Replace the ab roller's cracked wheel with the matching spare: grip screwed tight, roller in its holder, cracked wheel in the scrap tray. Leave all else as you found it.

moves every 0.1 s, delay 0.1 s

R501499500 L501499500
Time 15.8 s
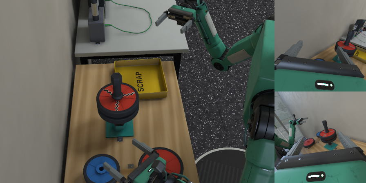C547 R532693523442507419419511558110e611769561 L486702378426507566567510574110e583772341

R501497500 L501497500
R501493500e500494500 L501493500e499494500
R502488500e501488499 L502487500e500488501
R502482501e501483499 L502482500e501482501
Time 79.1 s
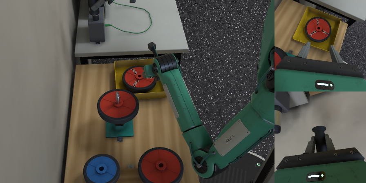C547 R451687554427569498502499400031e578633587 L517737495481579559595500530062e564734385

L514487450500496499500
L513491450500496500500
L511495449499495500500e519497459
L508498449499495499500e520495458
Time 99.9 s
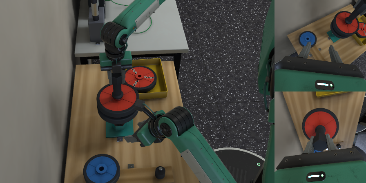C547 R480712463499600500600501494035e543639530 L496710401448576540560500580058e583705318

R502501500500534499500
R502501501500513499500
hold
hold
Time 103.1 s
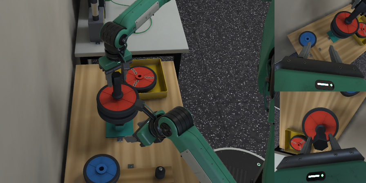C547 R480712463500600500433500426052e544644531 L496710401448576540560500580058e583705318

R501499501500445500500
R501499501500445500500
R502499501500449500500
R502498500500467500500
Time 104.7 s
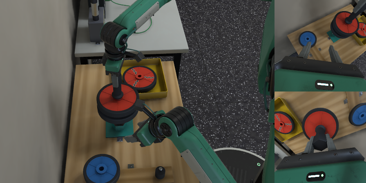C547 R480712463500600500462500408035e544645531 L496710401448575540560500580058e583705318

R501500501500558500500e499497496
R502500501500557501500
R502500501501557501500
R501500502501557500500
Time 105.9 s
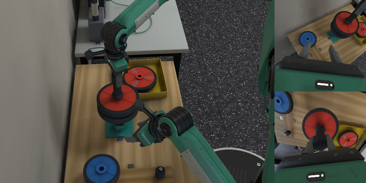C547 R480712463500600499477501597035e543642531 L496710401448575540560500580058e583706318

R502500501502557499500
R503499502501557499500
R503499502501557499500
R503499501501557499500e498496495
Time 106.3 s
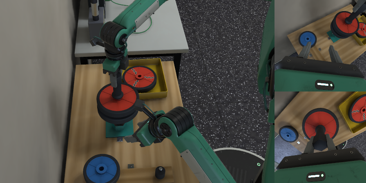C547 R480712463499600499556501583035e543641531 L496710401448576540560500580058e583706318

R502500501501557499500
R502499501501557499500
R502499501500558499500
R502499501500557499500
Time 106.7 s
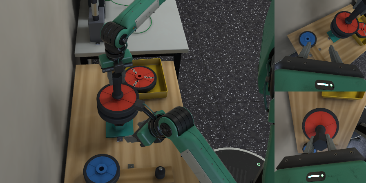C547 R480712463499600499599501513035e543640531 L496710401448576540560500580058e583705318

R502499501500553499500
R502499501500534499500
R502499501500513499500
hold
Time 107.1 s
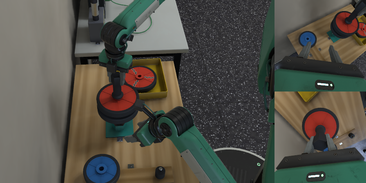C547 R480713463499600500593501463035e543639530 L496710401448576540560500580058e583705318

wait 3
R503499501
R503500501
hold
hold
R503500501500500499517
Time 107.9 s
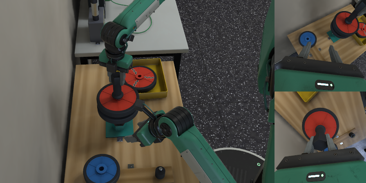C547 R480713463499600500593501463035e543639531 L496710401448575540560500580058e583705318

hold
R502499501
hold
R501498500500488500500
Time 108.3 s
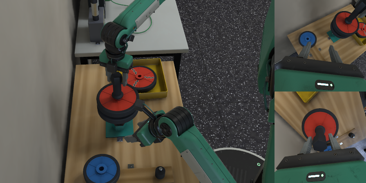C547 R481713463500600500593500463052e543639531 L496710402448576540560500580058e583705318

R501499500500467500500
R501499501500451500500
R501499501500446500500
R501499501500445500500
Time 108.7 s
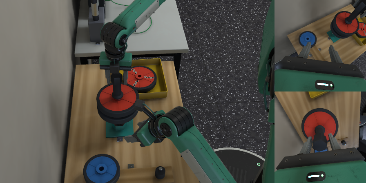C547 R481713463500600500599500514052e543640530 L496710401448576540560500580058e583705318

R502499501500445500500
R502499501500445500500
R502499501499445500500
R501499500499446500500
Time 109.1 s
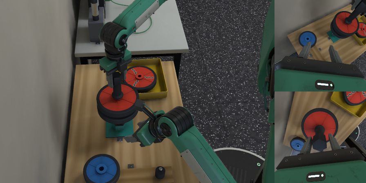C547 R481713463500600500559500581052e543641531 L496710401448576540560500580058e583705318

R501499501500445500500
R502499501500445500500
R502499500500445500500
R501499501500446500500
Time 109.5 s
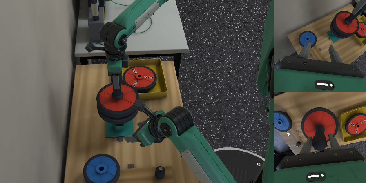C547 R481713463501600500482500598052e543643531 L496710401448576540560500580058e583705318

R501499501500445500500
R501498501500445500500
R502498500499445500500
R502499501499445500500
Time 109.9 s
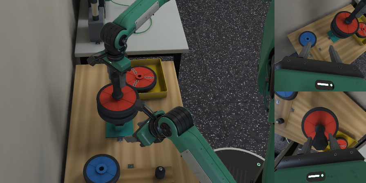C547 R480713463500600501417500556052e543643531 L496710401448576540560500580058e583705318

R501499501500445500500
R501499501500446500500
R502499500500445500500
R502499501500445500500
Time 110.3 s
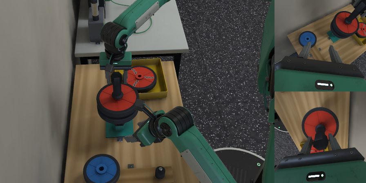C547 R481713463500600500402500479052e544644531 L496710401448576540560500580058e583705318

R501499501500445500500
R501499501500446499500
R502499500500446499500
R502499500499445500500
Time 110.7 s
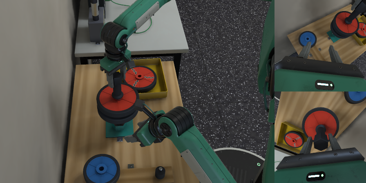C547 R480713463500600501448500415052e544644531 L496710402448576540560500580058e583705318

R502499500499445500500
R501499501500457500500
R501499500500478500500
hold
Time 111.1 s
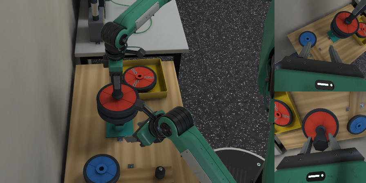C547 R481713463500600500510500400052e544645531 L496710402448576540560500580058e583705318

hold
R502499501500501500460
R502499501500501500460
R501499501500500500460
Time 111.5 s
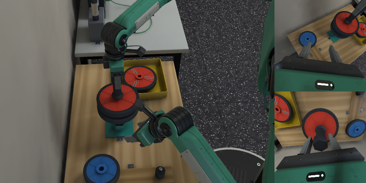C547 R481713463500600500514500401035e544645531 L496710401448576540560500580058e583705318

R501499501500500501490
R501499501500506501490
R501499501500517500490
R501499501500531500500
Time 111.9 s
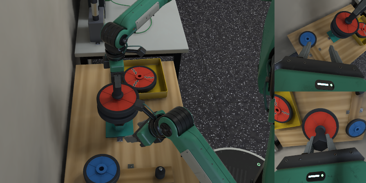C547 R481713463500600500508500400035e544645531 L496710401448575540560500580058e583705318

R502499501501545501500
R501499501501554501500
R501499502501557501500
R501499502501557501500e500496498
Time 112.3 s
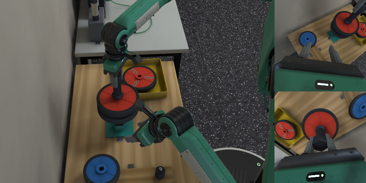C547 R481713463500600499444500417035e544645531 L496710401448575540560500580058e583705318

R502499502501557500500
R501499502502558500500
R502499502502557500500
R502499502502557500500
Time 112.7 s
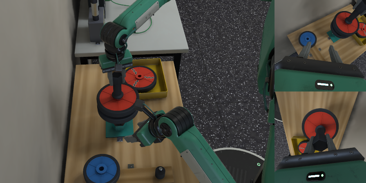C547 R480713463500600499401500486035e544644531 L496710401448576540560500580058e583706318

R502499503502558500500
R502499502502557499500
R503499502502557499500
R503499502502557499500
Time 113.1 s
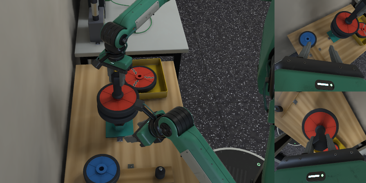C547 R480713463499600499423500564035e544643531 L496710401448576540560500580058e583706318

R503499502501557498500
R503499502501557498500
R503499501501557498500
R503499501501557498500e499496494
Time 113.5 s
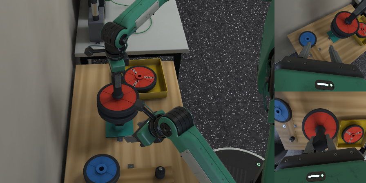C547 R480713463499600499496501600035e544643532 L496710402448576540560500580058e583706318

R504499500501557498500
R504499500501557498500
R503499500500557498500
R503499501500557498500
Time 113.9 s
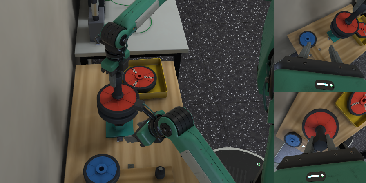C547 R480713463499600500572501569035e543640531 L496710402448576540560500580058e583706317

R503499501500557499500
R503499500499557499500
R502499500499557499500
R502499500499544499500
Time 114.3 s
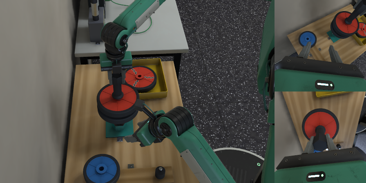C547 R480713463499600500600501493035e543639530 L496710402448575540560500580058e583706317

R502499500499522499500
hold
hold
R502499500499500500517
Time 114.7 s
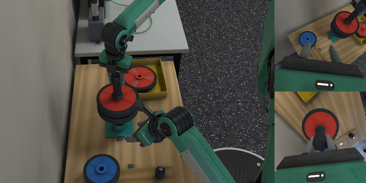C547 R480713463500600500593500464035e543639530 L496710402448576540560500580058e583706317

hold
hold
hold
R502499502500496499500
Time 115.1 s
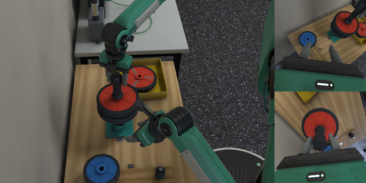C547 R481713463500600499593500464052e543639530 L496710401448575540560500580058e583706317

R502499501500478500500
R501499500500458500500
R501499501500447500500
R502498501500445500500
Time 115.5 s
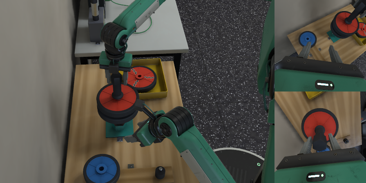C547 R481713463500600500600500504052e543640530 L496710401448576540560500580058e583706317

R502498501499445500500
R501499501499445500500
R501499501500445500500
R502499500500445500500
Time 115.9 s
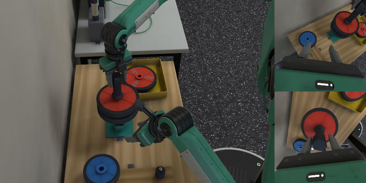C547 R481713463501600500566500575052e543642531 L496710402448576540560500580058e583706317

R502499500500445500500
R501499501500445500500
R501499501499446500500
R502499501499446500500
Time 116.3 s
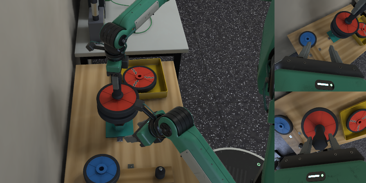C547 R481713463501600500491500600052e543643530 L496710401448576540560500580058e583706317

R502499501500445500500
R501499501500445500500
R501499500500445500500
R501499500499445500500
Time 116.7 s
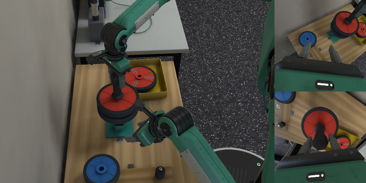C547 R481713463500600501422500563052e543644531 L496710402448575540560500580058e583706317

R502498501499446500500
R502499501500446500500
R501499501500445500500
R501499500500445500500
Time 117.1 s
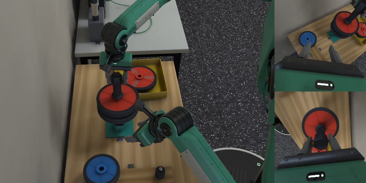C547 R481713463500600501401500488052e543644531 L496710402448576540560500580058e583706317

R501499501500445500500
R502499501500445500500
R502499501499445499500
R502499500499445499500
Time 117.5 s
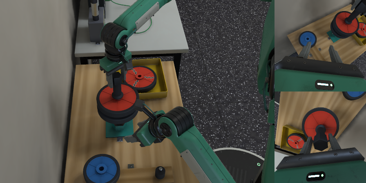C547 R481713463499600500440500420052e544645531 L496710401448576540560500580058e583706317

R501499500500445500500
R501499500500449500500
R502499500500467500500
R502499501
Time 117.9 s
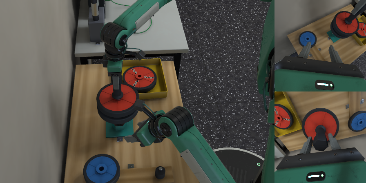C547 R481713463500600500511500401052e544645531 L496710401448575540560500580058e583706317

hold
R501499501500500500460
R501499501500500500460
R502499500500500500460
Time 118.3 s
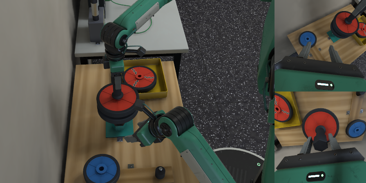C547 R481713463500600500516500401039e544645531 L496710402448576540560500580058e583706317

R502499501500500500490
R501499501500502500490
R501499501500513500490
R502499501500526501500
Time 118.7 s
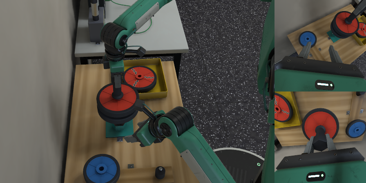C547 R481713463500600500515500401035e544645531 L496710401448576540560500580058e583706317

R502499501500540501500
R501499501500551500500e499496496
R501499501500555500500
R501499501501557501500
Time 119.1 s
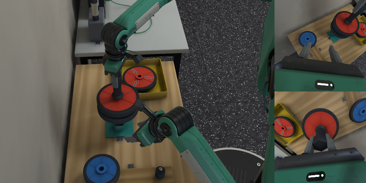C547 R481713463500600500452500412035e543644531 L496710401448575540560500580058e583705318

R502499502501557501500
R501499502501557500500
R501499502501557500500
R502499502502557500500
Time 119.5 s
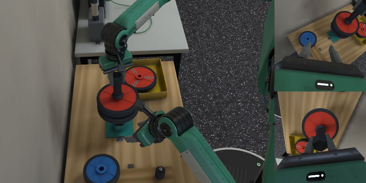C547 R480713463500600499403500476035e543644531 L496710401448576540560500580058e583706318

R502499502502557500500
R502499502502558500500
R502499502502557499500
R503499502502557499500
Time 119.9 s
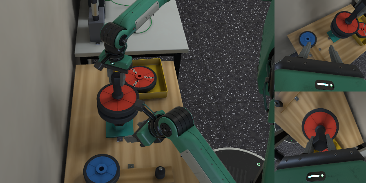C547 R480713463500600499412500548035e543643531 L496710401448575540560500580058e583706318

R503499502502557499500
R503499502502557499500
R503499502501557498500
R503499502501557498500
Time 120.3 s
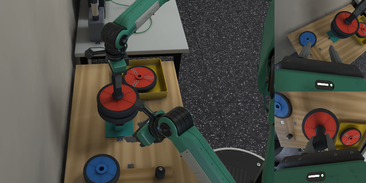C547 R480713463499600499487501599035e544643531 L496710401448576540560500580058e583706318

R503499501501557498500
R503499501501557498500
R504499501501557498500
R504499501500557498500e498496495
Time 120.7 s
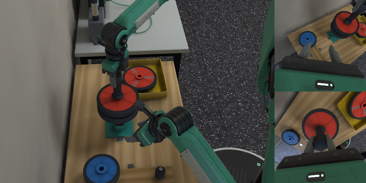C547 R480713463499600499564501577035e543642531 L496710402448576540560500580058e583706318

R503499500500557498500
R503499500500557498500
R503499500500557499500
R503499500499553499500
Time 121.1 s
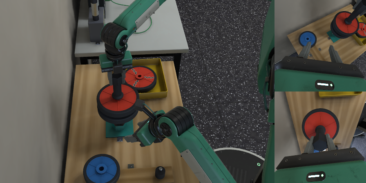C547 R480713463499600500600501503035e543639530 L496710402448576540560500580058e583706318

R502499500499534499500
hold
hold
hold
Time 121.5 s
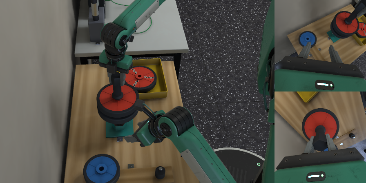C547 R480713463499600500593501463035e543639530 L496710402448576540560500580058e583706318

R502499500499500499517
hold
R502499501
R502499502500500500500
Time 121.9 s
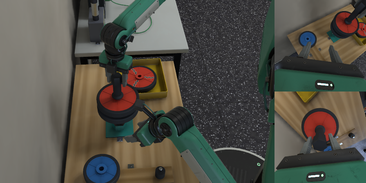C547 R481713463500600500593500463052e543639530 L496710401448575540560500580058e583706318

R501499501500488500500
R501498501500467500500
R502498501500451500500
R502499501499446500500
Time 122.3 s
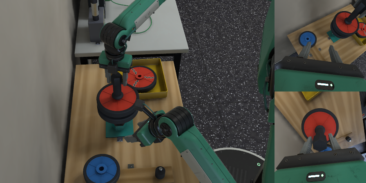C547 R481713463500600500600500494052e543640530 L496710401448576540560500580058e583706318

R501499500499445500500
R501499501500445500500
R502499501500445500500
R502499501500445500500
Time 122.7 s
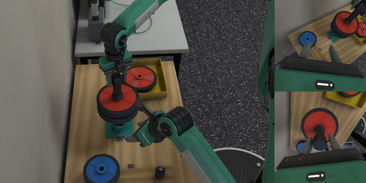C547 R481713463501600500573499568052e543641530 L496710402448576540560500580058e583706318

R501499500499445500500
R501499500499445500500
R502499501500446500500
R502499501500445500500
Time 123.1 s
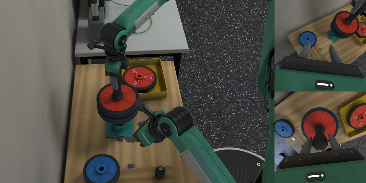C547 R481713463501600500502500600052e543643530 L496710402448576540560500580058e583706318

R501499501499445500500
R501499501499445500500
R501499501500446500500
R502499500500445500500
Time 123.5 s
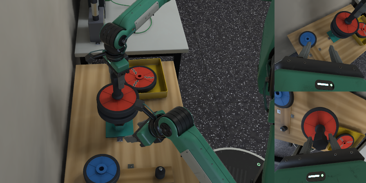C547 R481713463501600500429500571052e543643531 L496710401448576540560500580058e583706318

R502498500499445500500
R502498501499446500500
R501499501500445500500
R501500501500445500500
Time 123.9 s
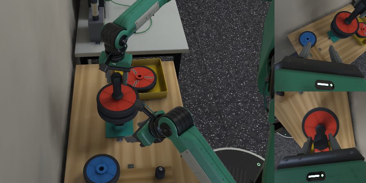C547 R481713463500600500400500498052e543644531 L496710401448576540560500580058e583706318

R501499501500445500500
R501499501500445500500
R502499500500446500500
R502499500499446500500
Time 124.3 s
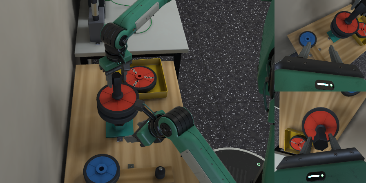C547 R480713463500600501425500433052e543644531 L496710401448576540560500580058e583706318

R502499501499446500500
R501499501500445500500
R501499500500456500500
R501499500500478500500
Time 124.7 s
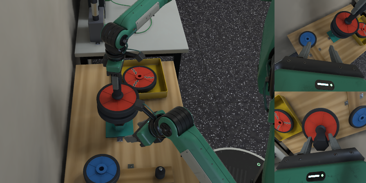C547 R481713463499600500504500400052e544645532 L496710402448576540560500580058e583706318

hold
hold
R502498501500500500460
R502498501500500500460
